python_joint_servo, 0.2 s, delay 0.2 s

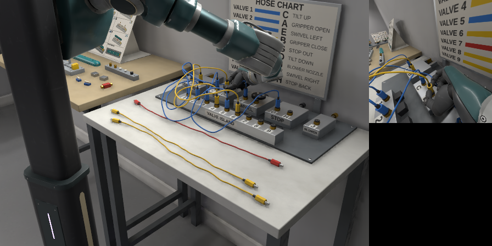R joints 43 49 -65 61 -40 43 144, 581 -203 61, -17 71 -68, 96 27 5, 2, tips 20 35 107, 19 58 108, 6 45 63, -10 43 56, -22 42 51. Torso joints 840. Base. Camera -656 -643 600, 79 39 -46, 43 -90 -2
arm.servo_j([0.751, 0.847, -1.139, 1.057, -0.699, 0.752, 2.508])
arm.gripper.move(0.002)
arm.move_thumb(0.020, 0.035, 0.107)
arm.move_index(0.019, 0.058, 0.108)
arm.move_middle(0.006, 0.045, 0.063)
arm.move_ring(-0.010, 0.043, 0.056)
arm.move_little(-0.022, 0.042, 0.051)
torso.move(0.840)
base.move(0.000, 0.000, 0.000)

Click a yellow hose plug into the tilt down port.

arm.servo_j([0.738, 0.845, -1.141, 1.058, -0.699, 0.746, 2.501])
arm.gripper.move(0.000)
arm.move_thumb(0.020, 0.054, 0.095)
arm.move_index(0.022, 0.040, 0.097)
arm.move_middle(0.006, 0.045, 0.062)
arm.move_ring(-0.011, 0.043, 0.055)
